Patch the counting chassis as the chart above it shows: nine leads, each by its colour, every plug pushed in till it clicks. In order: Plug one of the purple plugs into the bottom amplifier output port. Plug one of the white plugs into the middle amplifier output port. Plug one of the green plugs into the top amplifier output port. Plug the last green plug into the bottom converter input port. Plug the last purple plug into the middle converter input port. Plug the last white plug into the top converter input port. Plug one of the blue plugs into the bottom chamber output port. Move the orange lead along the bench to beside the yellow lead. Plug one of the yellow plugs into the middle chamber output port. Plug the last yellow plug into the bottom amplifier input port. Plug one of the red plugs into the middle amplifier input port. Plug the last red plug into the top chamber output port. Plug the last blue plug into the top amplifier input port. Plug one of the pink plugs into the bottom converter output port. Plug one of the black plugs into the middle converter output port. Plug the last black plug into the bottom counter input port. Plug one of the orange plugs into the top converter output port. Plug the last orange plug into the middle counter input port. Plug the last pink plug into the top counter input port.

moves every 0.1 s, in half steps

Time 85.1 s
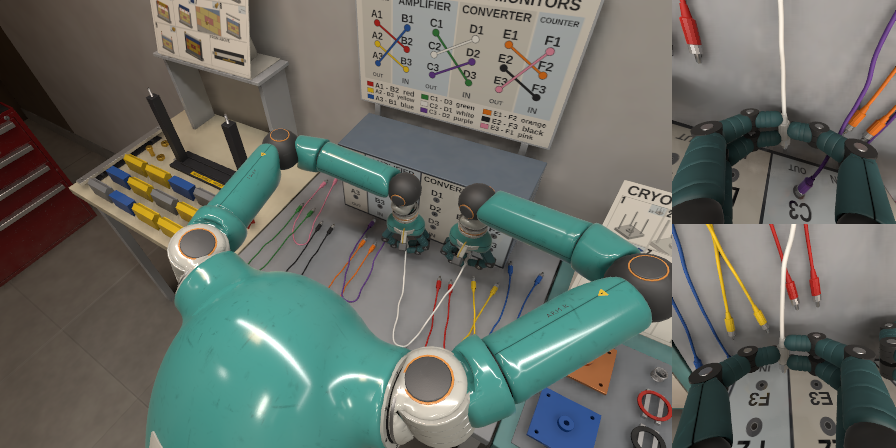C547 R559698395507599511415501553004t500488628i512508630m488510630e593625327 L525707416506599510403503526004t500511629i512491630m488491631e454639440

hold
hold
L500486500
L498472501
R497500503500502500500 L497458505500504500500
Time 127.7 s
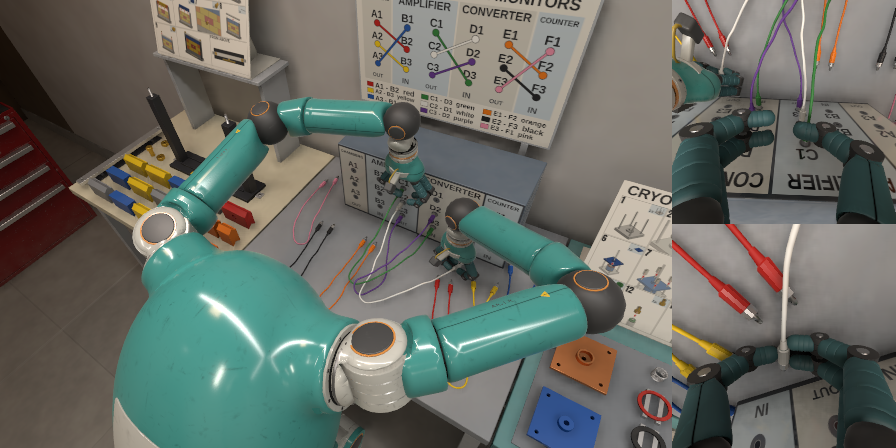C547 R556714402509599510443496582009t500486629i512511630m488512631e579637330 L524670425507599510417500556018t500518630i512483631m488483631e450621441

Rt500511493i500494496m500491495
Rt500513492i500491495m500489494
Rt500512493i500490496m500489495
hold
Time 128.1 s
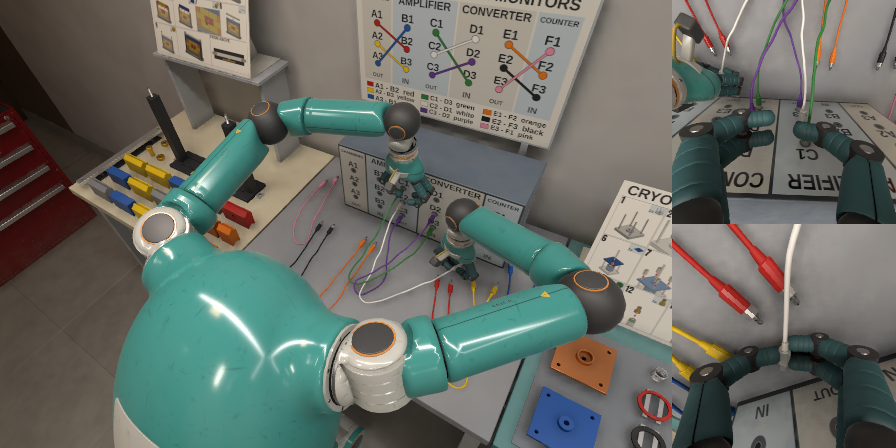C547 R557714402509599510443496582005t500489628i512510629m488511630e579637330 L524670425507599510417500556018t500518630i512483631m488483631e450621441

Rm500489495
R500502500t500512493i500490495
Rm500489494
R500496500
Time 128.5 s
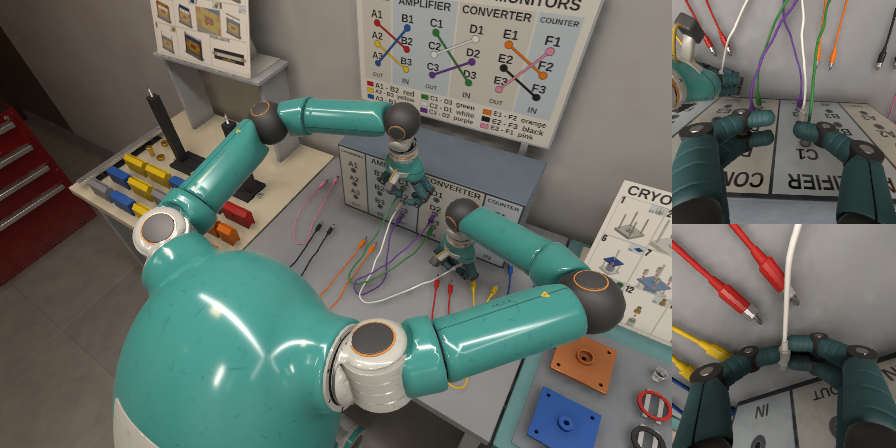C547 R557714402509599510443496582004t500489628i512510629m488510630e579637330 L524670425507599510417500556018t500518630i512483631m488483631e450621441

R500486500
R500472500
R500462500e499478496
R500466500e497476500
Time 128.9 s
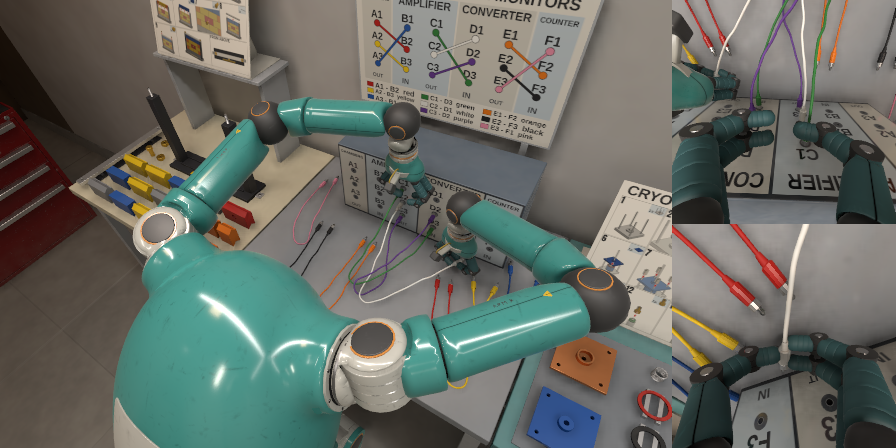C547 R556708402509599511443496582004t500489628i512510630m488510630e579634329 L524670425507599510417500556018t500518630i512483631m488483631e450621441

R500476500e499486498
R500488500 L500500500
hold
R500498500
hold
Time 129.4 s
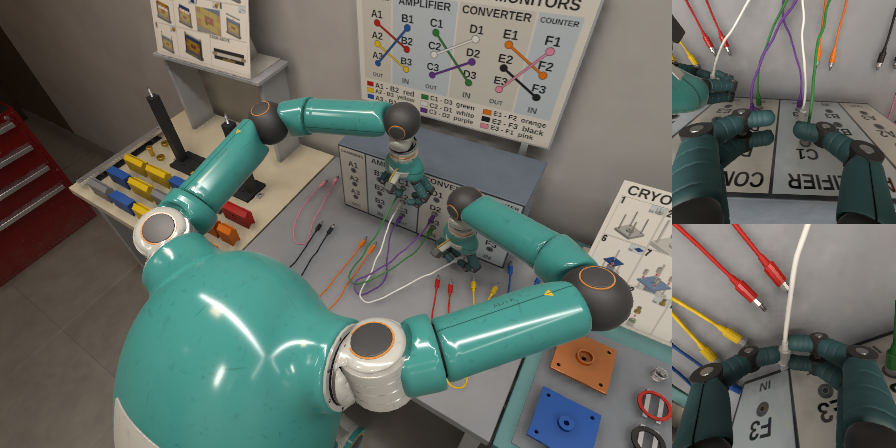C547 R556706401509599510443496582004t500489628i512510630m488510630e579632328 L524670425507599510417500556018t500518630i512483631m488483631e450621441

R500498500500498500500
R497486505499496498500 L497500503
R492468509500494497500 L489500506
R484442515502488496500 L480500511
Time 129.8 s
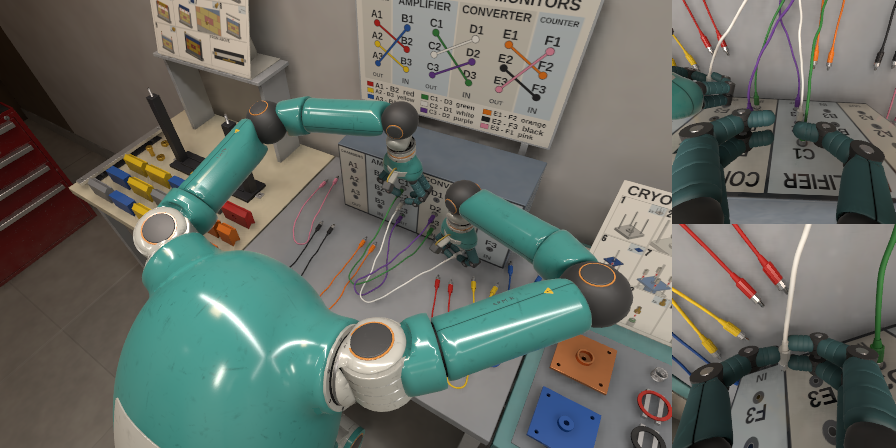C547 R555701403510599511440497580004t500489628i512510630m488510630e579631329 L523670425507599510417500556018t500518630i512483631m488483631e449621442

R480422519503484495500 L474500513
R473418524505480493500 L468500518
R469422528505476493500 L464500522501500502500
R464442532505472491500e486472530 L458500524
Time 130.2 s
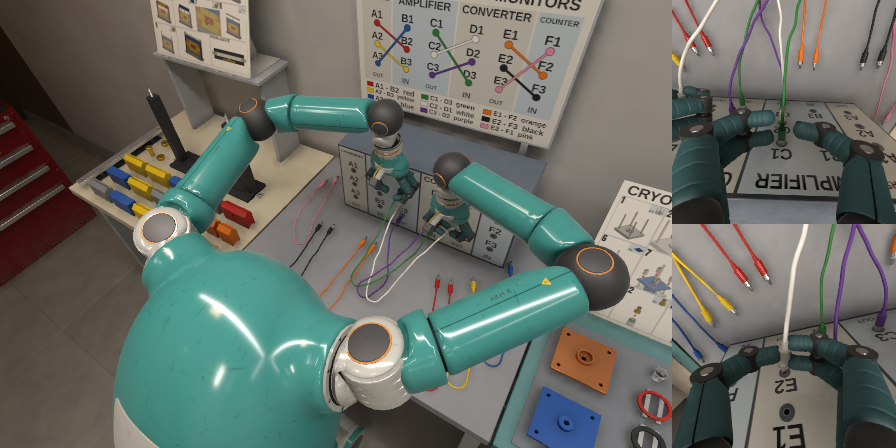C547 R549683409512598516427497569004t500489628i512510630m488510630e577625333 L516670430507599511417500556018t500518630i512483631m488483631e443622446

R461460534507470489500e484474534 L455500527
R458474537507470489500 L453498528
R461484534507472492500 L456498525
R472490525505476493500 L465500521
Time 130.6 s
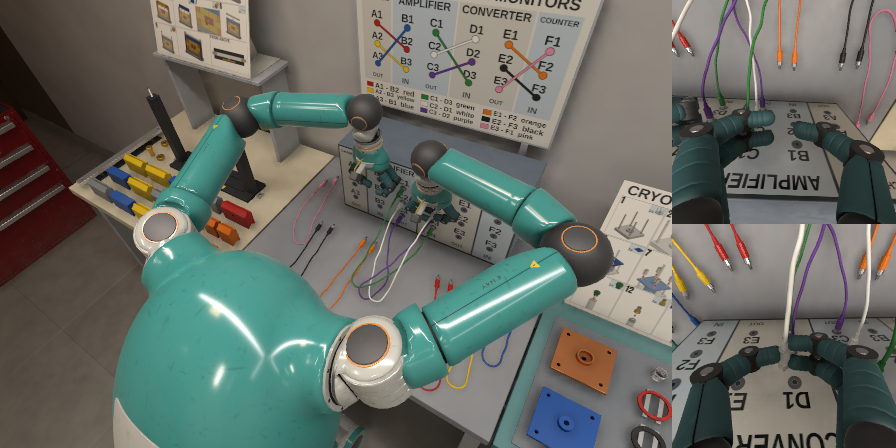C547 R541679415515596523415500553004t500489628i512510630m488510630e574621340 L507670435507599511417500556018t500518630i512483631m488483631e433622451

R483492517505484496500 L477500513
R491496508 L489500506500498500500
R497498503
R501500502500500500500
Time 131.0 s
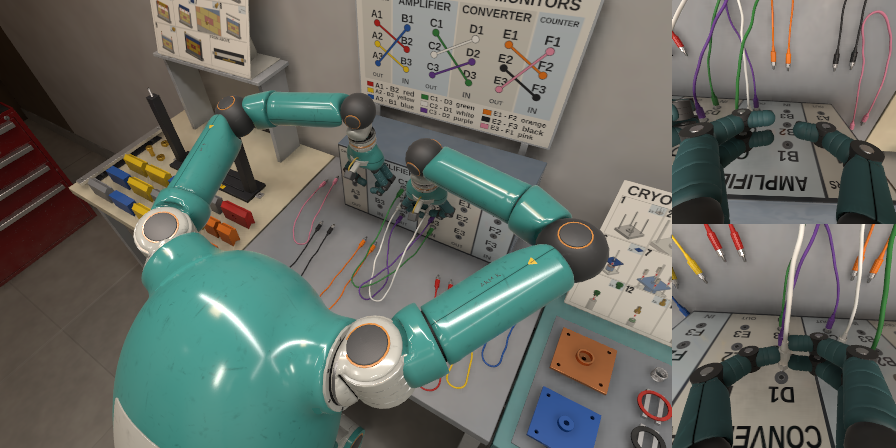C547 R539677418515595526412501547004t500489628i512510630m488510630e573621342 L504670436507599511417500555018t500518630i512483631m488483631e430622452

R500500500
R500500500
R503500503
R505500506498500501500
R506500508496498501500
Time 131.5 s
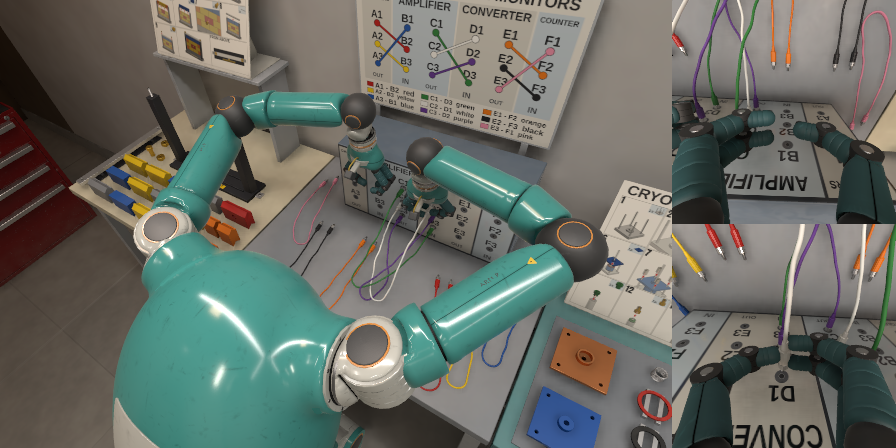C547 R539677419515596525412501547004t500489628i512510630m488510630e573621342 L504670436507599511417500555018t500518630i512483631m488483631e430622452

R506500508496498501500
R508500509
R508498509498500501500
R506498511
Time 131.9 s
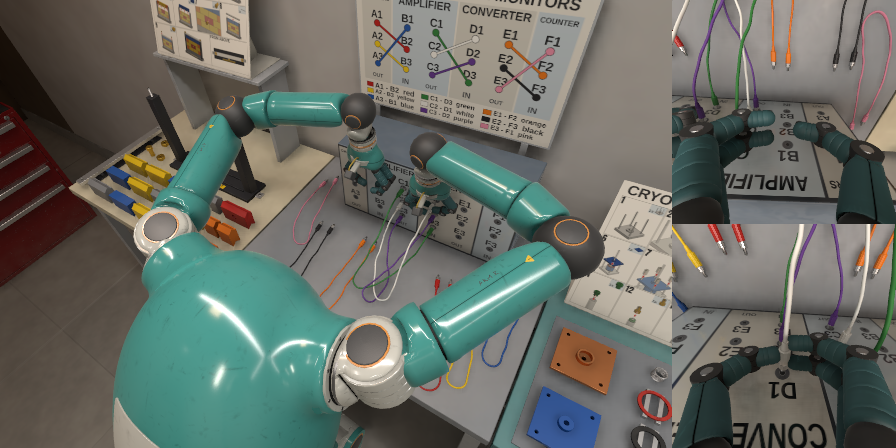C547 R541677420514596523411501546004t500489628i512510630m488510630e572621344 L504670436507599511417500555018t500518630i512483631m488483631e430622452

R506500511
R508500509
R508500509
R507500512
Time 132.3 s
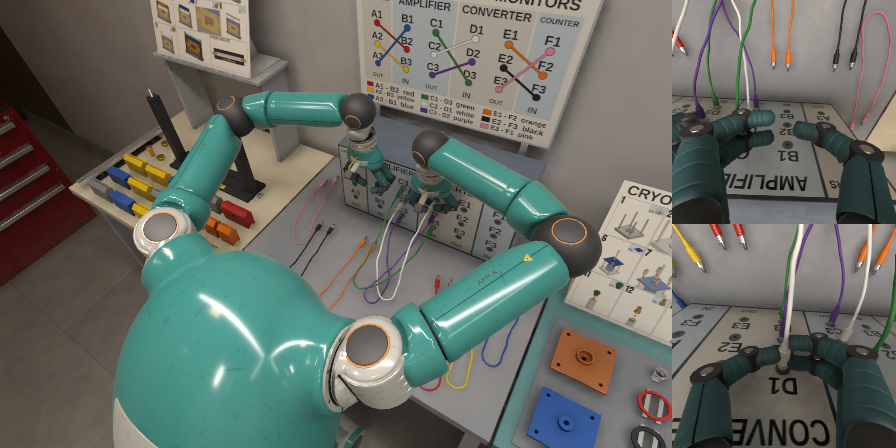C547 R542677422513596523411501546004t500489628i512510630m488510630e572622345 L504670436507599511417500555018t500518630i512483631m488483631e430622452

R510502515
R510502515
R511500517
hold
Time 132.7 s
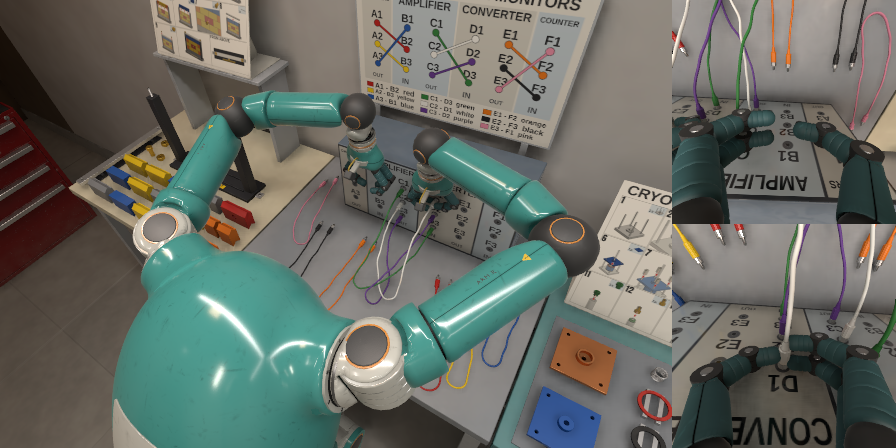C547 R543677423513596523411501546004t500489628i512510630m488510630e572622345 L504670436507599511417500555018t500518630i512483631m488483631e430622452

hold
hold
hold
Re498500504 Le497488497
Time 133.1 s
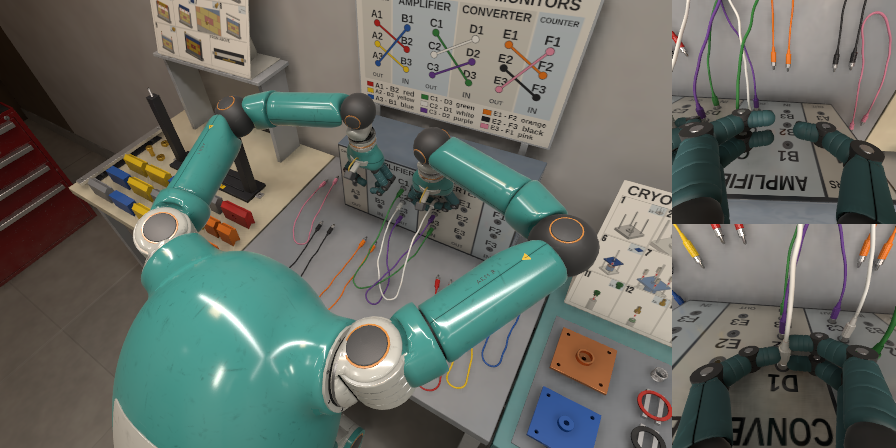C547 R543677423513596523411501546004t500489628i512510630m488510630e572622346 L504670436507599511417500555018t500518630i512483631m488483631e430622452

Re498500501 Le495470494
Le494456489
Le493454488
Le497458487
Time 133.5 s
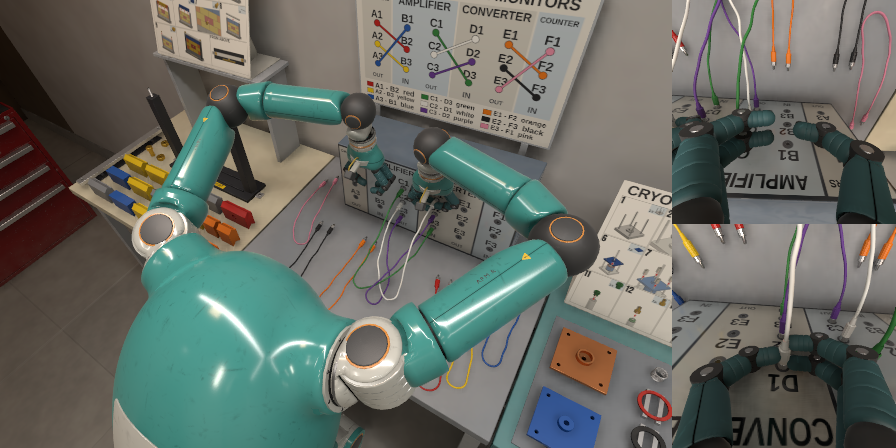C547 R543677423513596523411501546004t500489628i512510630m488510630e572622345 L504670436507599511417500555018t500518630i512483631m488483631e428614450

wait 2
L501502504500500500500
R506500508t500509495i500492495m500491496
R505500506t500502498i500498498m500498498
R503498503t500496501i500504500m500505501
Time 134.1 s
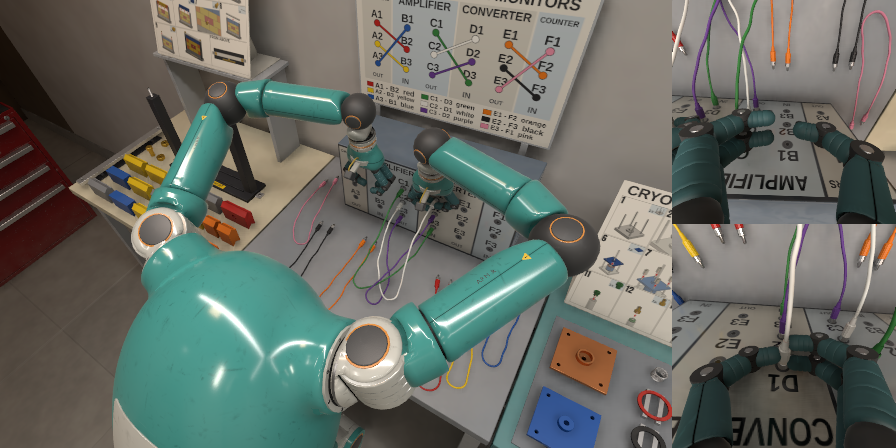C547 R543677423513596523411501546005t500489628i512511630m488510630e572622345 L504670436507599511417500555018t500518630i512483631m488483631e428612450

R501498502t500494502i500506501m500506501
R499494498t500494502m500506501
R495484491497500500500t500495501i500505500 L497500500
R493474485496500501500t500505500i500496500m500496500 L493502501498500501500t500496500i500504500m500504500
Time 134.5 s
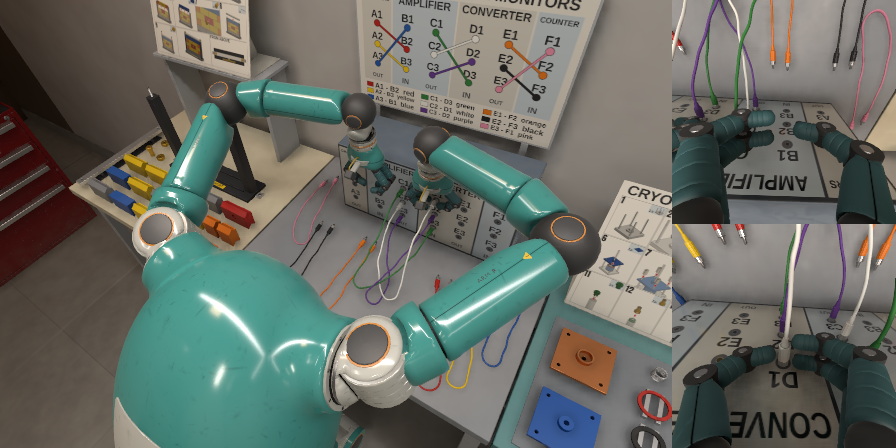C547 R543676423514596523411501546016t500483629i512516631m488516631e572621345 L504670437507599511417500555018t500518630i512483631m488483631e428612450

R496470473492500506500t500505499i500498499m500498499 L479506506493500503500t500495500i500505500m500505500
R503470456488502510500t500509497i500494498m500494498 L463510515487500506500i500505500m500505500e466506512
R510480443481502515500t500501500i500498500m500499500 L444516520481500508500t500496500i500504500m500505500e450512517
R516492433475502517500t500503498i500496498m500496498 L428520522478498510500t500500499i500502499m500501499e440522521
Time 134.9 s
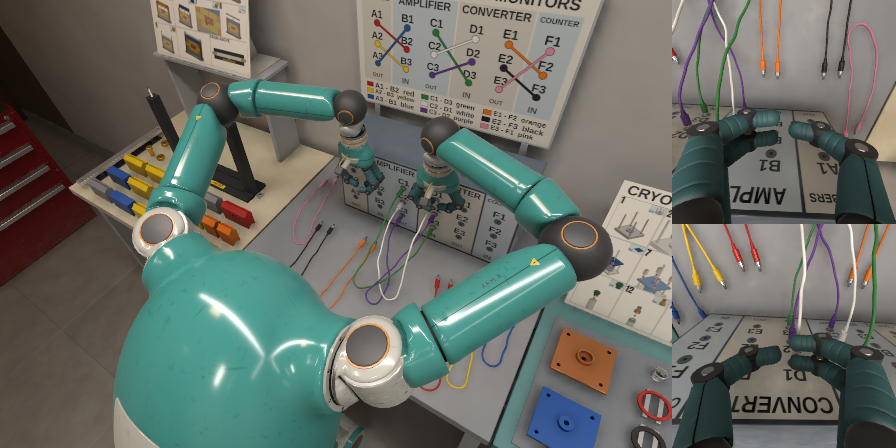C547 R543670413507599514412499547006t500489628i512512630m488512629e573618340 L496672439503600502417502555008t500513630i512488631m488488631e421613452

R518506426472504520500t500500502i500498501m500498501 L419524527474498513500t500495496i500505497m500505497e435524519
R518518424471504521500t500502499i500498499m500498499 L417526528472500513500t500500499i500502499m500501499e433526516
R521532424469504522500t500506497i500494498m500494498 L417524528472500513500t500495497i500504498m500505498e438526512
R521546424469504522500t500501500i500499500m500499500 L417526528473498514500t500501502i500499502m500500502e441528509
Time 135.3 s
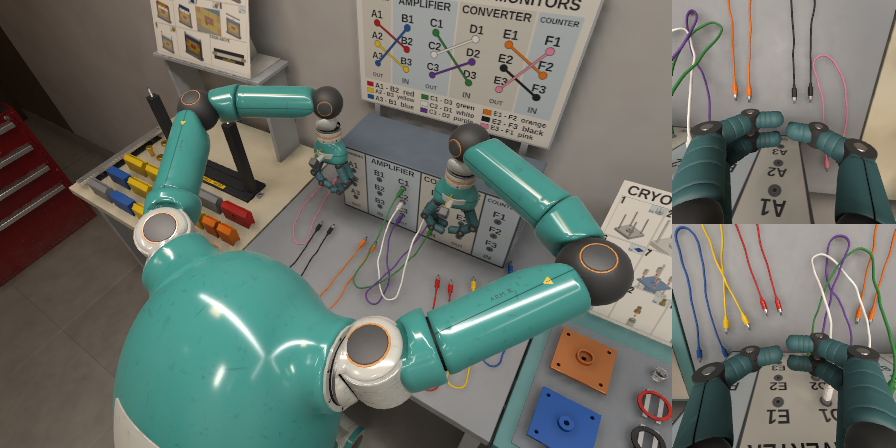C547 R546674397491599493413496550002t500491628i512509629m488509629e577621331 L477678444494598482416505554002t500510628i512492629m488491629e407619456

R519554422472504523500t500504498i500497499m500497499 L417524528473498514500t500498500i500501500m500501500e445524506
R518558424472502523500t500496503i500502502m500503502 L419526527473500514500t500502503i500498502m500498502e451524503
R518562424471502521500i500502502 L419526527472500513500t500501501e452522501
R519560425471504521500 L419524527473500511500e459520500
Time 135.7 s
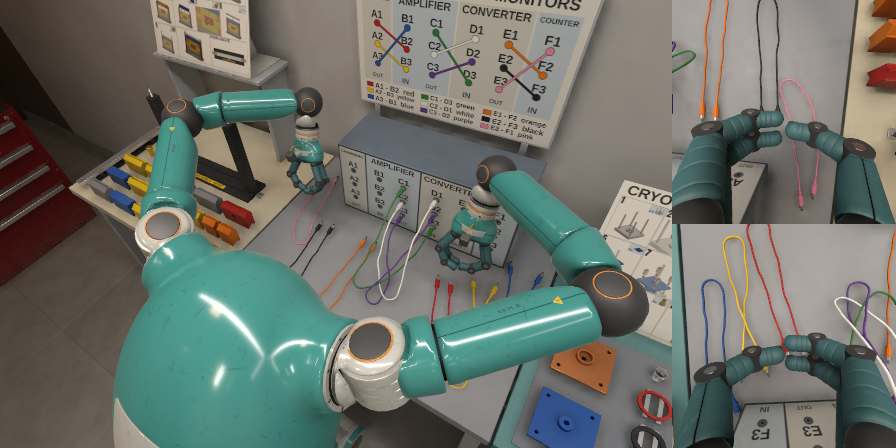C547 R550686379474593473416492553001t500491628i512509630m488509630e580627322 L459683449485591461415508552002t500510629i512491630m488491630e395624457

R519558428472504520500m500501501 L423524526474500513500e466520499
R517552435477502519500 L431522523477500513500e470518498
R512540452483502514500 L447516517482500509500
R506524469488502507500 L466512512489500506500
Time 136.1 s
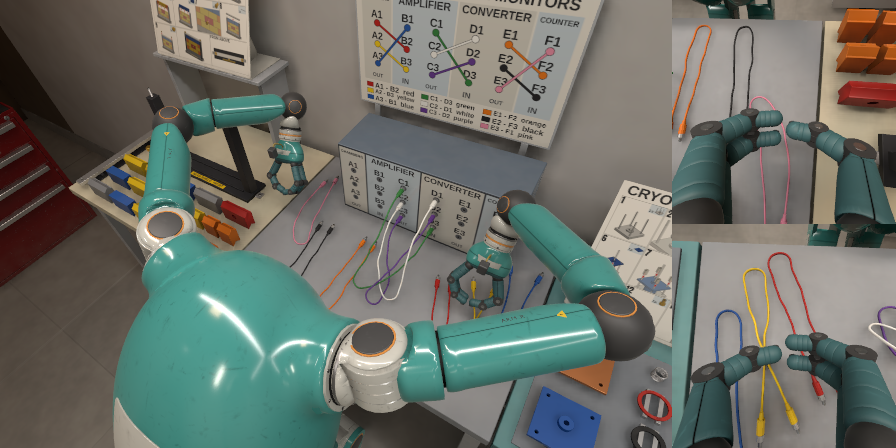C547 R553697365461582458418490557004t500489629i512510631m488510630e581632317 L444687454479582447414510550003t500511629i512490631m488490631e389628456

R505512483493500503500 L482506507
L494502502498500501500
R500500500
hold
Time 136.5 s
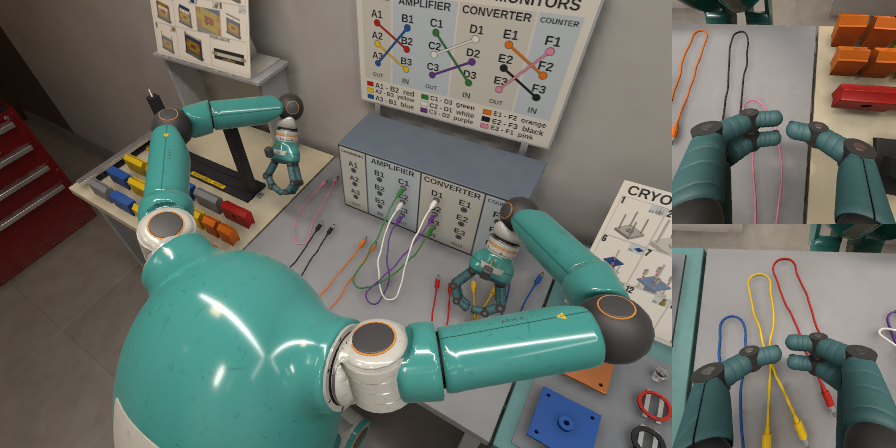C547 R553698363460580456418491557004t500489629i512510631m488510630e581633317 L442688455478580445414510550003t500511629i512490631m488490631e388629456

B500499500
B500495500
B500488501
B500480502
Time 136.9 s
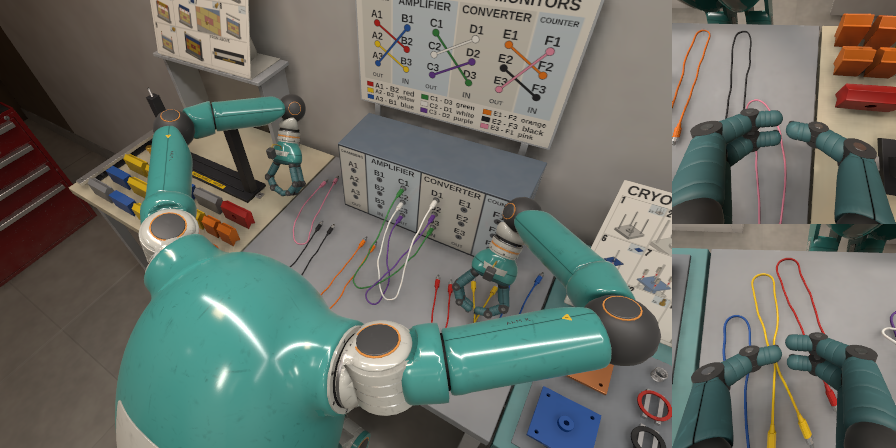C547 R556698362460580456418491557004t500489629i512510631m488510630e583633316 L444688453478580445414510549003t500511629i512490631m488490631e390629455

R503502497 B499474502
B499471501
B500472501
B500476502
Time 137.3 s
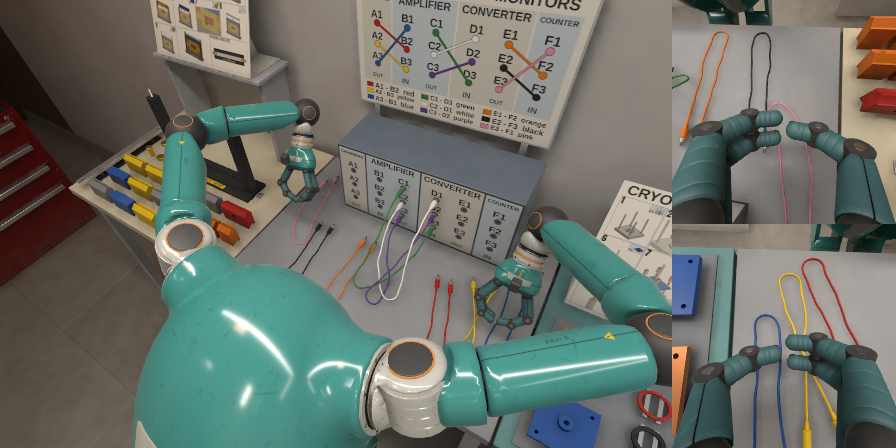C547 R566698355460580456418491556004t500489629i512510631m488510630e593633310 L454688445478580445413510549003t500511629i512490631m488490631e399629448

B500483502
B500492501
hold
hold
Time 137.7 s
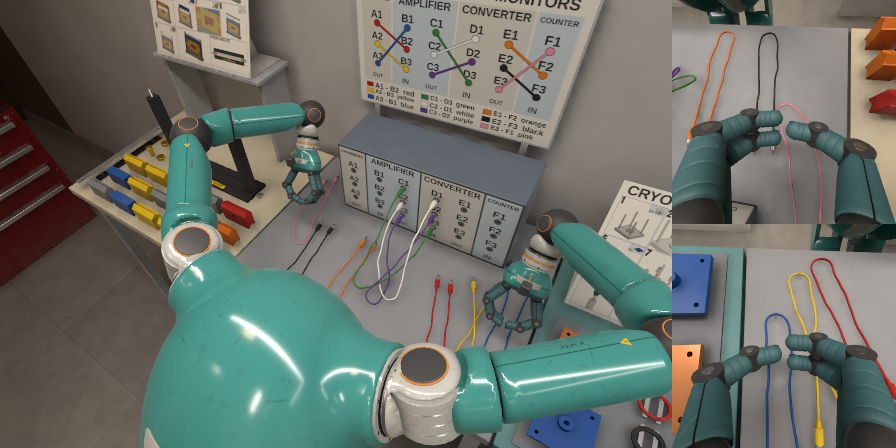C547 R568698353460580455418491556004t500489629i512510631m488510630e597633307 L456688444478580445413510549003t500511629i512490631m488490631e403629445

R497500500 L498514501 B500500500
R499500496 L504526499
R499500493 L504540499
R498500494 L503548500
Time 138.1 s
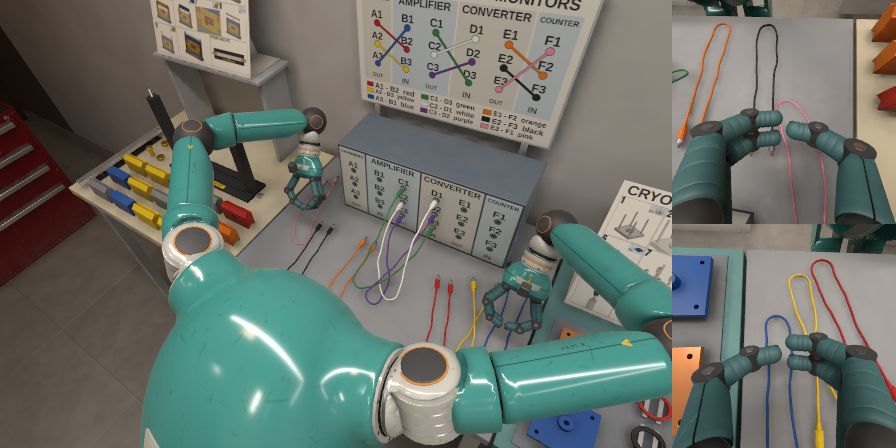C547 R568698352460580455418491556004t500489629i512510631m488510630e597633307 L457694444478580444413510549003t500511629i512490631m488490631e403631446

R496500495500502500500 L501546502
R499500496 L500534500
L502516499
hold
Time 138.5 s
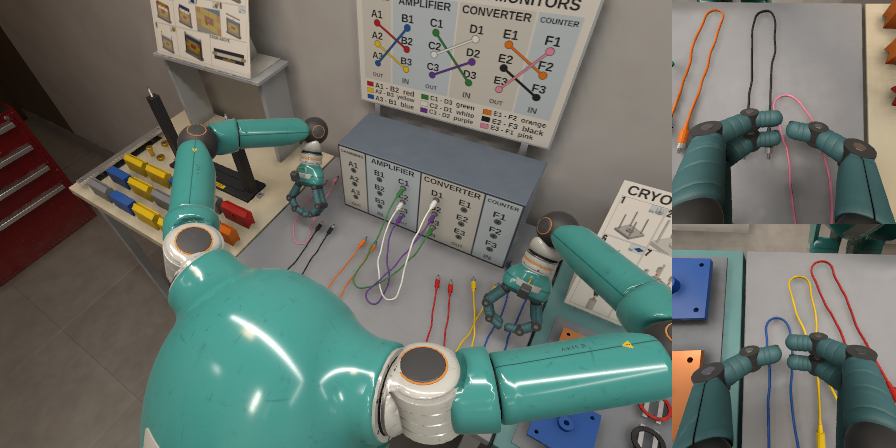C547 R568698352460580456418491557004t500489629i512510631m488510630e597633306 L457700444478580444413510549003t500511629i512490631m488490631e404635446

L500500500
hold
R499502498 L499502498
R497506492 L496506495500502500500
R496512485 L490510490498502501500
R493520472498500501500 L482518481
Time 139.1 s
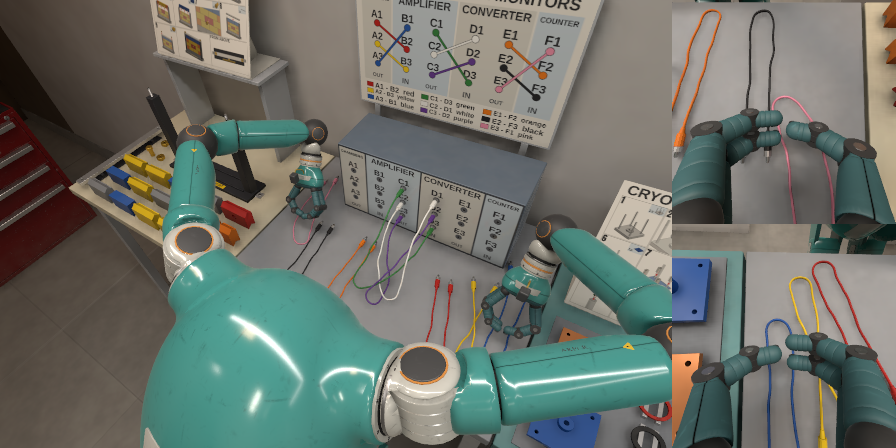C547 R567700350460580456418491557004t500489629i512510631m488510630e597633304 L456701443477580444414510550003t500511629i512490631m488490631e404635446

R491526463497500502500 L476528473497500502500
R489532460497500502500 L472534471e482504497
R489536463 L474536474497502502500
R493534472498500501500 L482532481
